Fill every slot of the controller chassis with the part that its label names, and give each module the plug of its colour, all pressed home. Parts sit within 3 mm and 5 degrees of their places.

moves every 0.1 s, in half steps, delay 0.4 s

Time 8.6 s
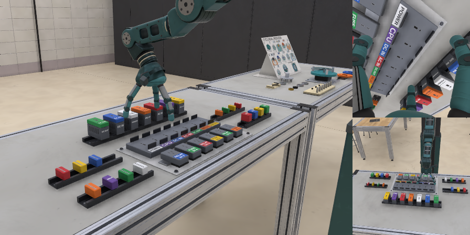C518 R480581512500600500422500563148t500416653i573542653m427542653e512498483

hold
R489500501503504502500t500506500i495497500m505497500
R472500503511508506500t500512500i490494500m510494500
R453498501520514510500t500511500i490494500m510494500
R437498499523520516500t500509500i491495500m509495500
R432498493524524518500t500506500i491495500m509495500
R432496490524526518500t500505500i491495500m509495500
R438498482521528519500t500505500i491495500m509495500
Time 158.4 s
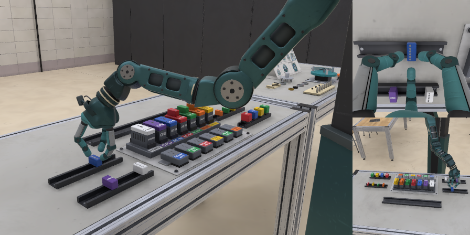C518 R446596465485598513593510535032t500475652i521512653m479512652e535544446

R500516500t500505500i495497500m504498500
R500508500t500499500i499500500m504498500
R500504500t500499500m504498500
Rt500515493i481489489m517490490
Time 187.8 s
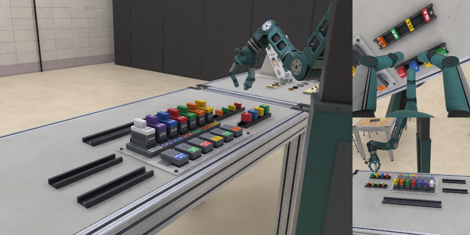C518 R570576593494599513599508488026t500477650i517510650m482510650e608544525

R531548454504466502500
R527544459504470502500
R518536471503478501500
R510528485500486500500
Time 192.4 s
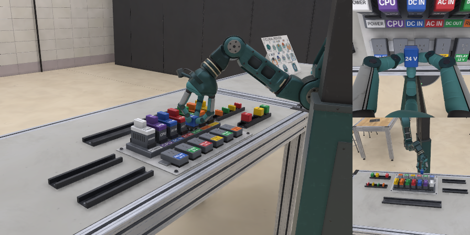C518 R513582496485598513593510534018t500480651i518510651m490506648e597556483

R494528494t501536474i458473455m530483474
Rt501532479i461474463m525486481
Rt501527484i466477471m519490488
Rt501527484i467477471m518491488
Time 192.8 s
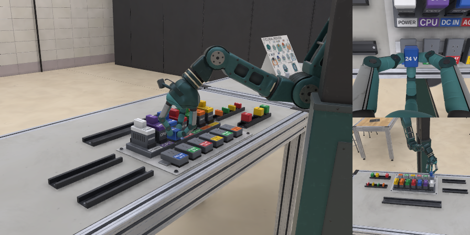C518 R500589480485598513593510535018t500480651i518510651m490506648e589553478

Rt501527484i467477471m518491488
R501506502503498501500t501527484i467477471m519491488
R500512504t501527484i467476471m518491489
R502516503t501527484i467476471m518491489
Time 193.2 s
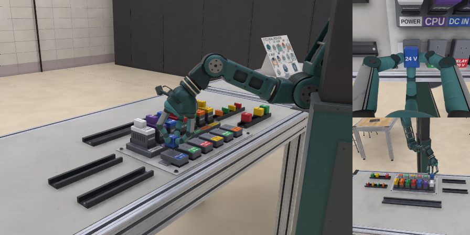C518 R500592480484598513593510535018t500480651i518510651m490506649e589553478

R501514502t501528484i466476471m518491489
R498514501499500498500t501528483i466476470m518491488
R499514503t501528483i466476470m518491489
R499512503t501531480i463474465m522488485
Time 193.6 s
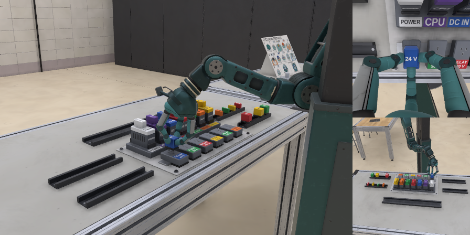C518 R500593480484598514593510535019t500479651i518510651m490506649e590553478

Rt501534477i460473459m526486481
Rt501537473i457472453m529484476
Rt501537473i458472453m529484476
R499512503t501537473i458472455m529484477
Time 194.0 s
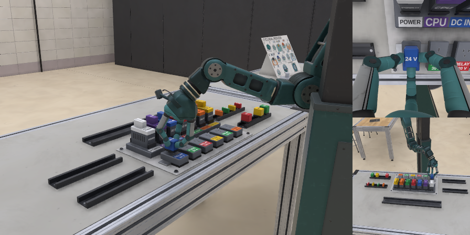C518 R500595481484598514593510535018t500479651i518510651m490506649e590553478

R499518503498500497500t501536474i458472456m529485478
R498524504t501536474i458472456m529485478
R496528505t501536474i458472456m528485478
R496532505t500535476i458475460m534480465
R496532505
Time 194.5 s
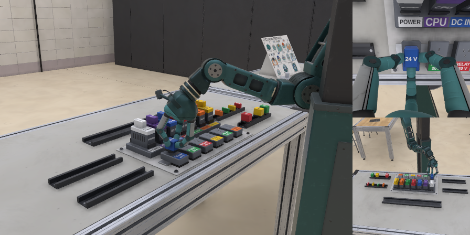C518 R500595481484598514593510535018t500480650i518510651m490506648e590553478

hold
hold
R498516504t500519490i475485484m520489486
R499508503t500501500i499500500m501500500
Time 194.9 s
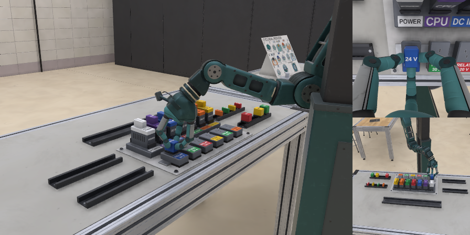C518 R500597481485598513593510535018t500480650i518510651m490506648e589553479

R499504503t500499500i501500500m499500500
R499502503t500499500m499501500
R501500502t500499500i501500500m499501500
R500498500t500498500i501501500m498501500
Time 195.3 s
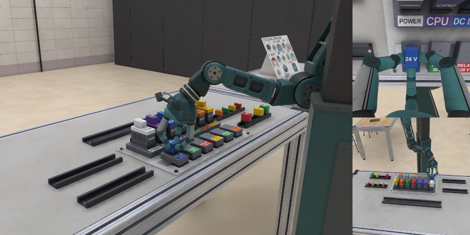C518 R500597480484598513593510535018t500479650i518510651m490506648e589553479

R500496500t500491500i508504500m487507502
R500494500t500489501i508505501m486508503
R502492499t500492501
R502486499t500499501m494504502
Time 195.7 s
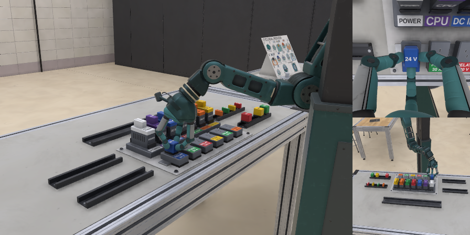C518 R500597481485598513593509535023t500477651i520511652m488507649e589553479

R503468501i501500500
R505452509m498501501
R516450535
R529460562t500502500i497499500m502499500
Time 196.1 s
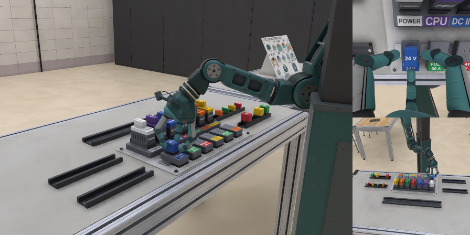C518 R500595481486598513593509535047t500466652i528516653m475515651e589553479

R543478586t500508500i493496500m507496500
R550492598t500507500i495497500m505497500
R553500603t500511496i486492494m514492494
R551500604t500501500i498499500m502499500
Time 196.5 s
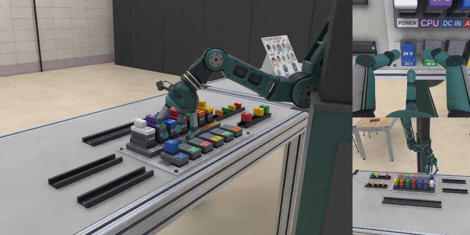C518 R502586485485598513593509535047t500468652i528516652m473516652e590553481

R550500603t500502501i498499501m502499501
R550502603i501500503
R550502603t500502499i498499499m502499499
R551500604t500517492i479488488m521488488
